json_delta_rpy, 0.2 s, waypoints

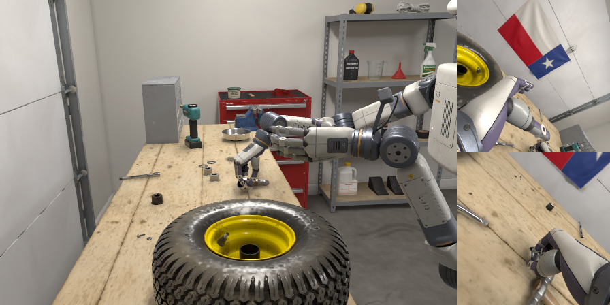R 682 -112 32, -2 4 -100, 92 40 0, 0, tips 16 35 124, 16 56 124, 7 44 68, -10 42 60, -22 40 55. L 536 241 312, 59 -81 4, -81 -59 7, 96, tips 15 12 123, 21 -106 124, 4 -106 125, -13 -107 122, -28 -104 102. Base. Camera 564 1111 511, 14 -95 -29, -99 -14 -2

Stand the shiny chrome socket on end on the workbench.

{"right": {"position": {"x": -4.2, "y": 8.6, "z": -0.1}, "rotation": {"roll": 0.0, "pitch": -0.2, "yaw": 10.0}, "thumb": {"thumb_x": 0.1, "thumb_y": 0.7, "thumb_z": -0.8}, "index": {"index_x": 0.0, "index_y": -1.1, "index_z": 0.0}, "middle": {"middle_x": -0.1, "middle_y": 0.1, "middle_z": -0.3}, "ring": {"ring_x": -0.1, "ring_y": 0.1, "ring_z": -0.6}, "little": {"little_x": 0.9, "little_y": -0.1, "little_z": 0.0}}, "left": {"position": {"x": -0.1, "y": 0.3, "z": 0.0}}}
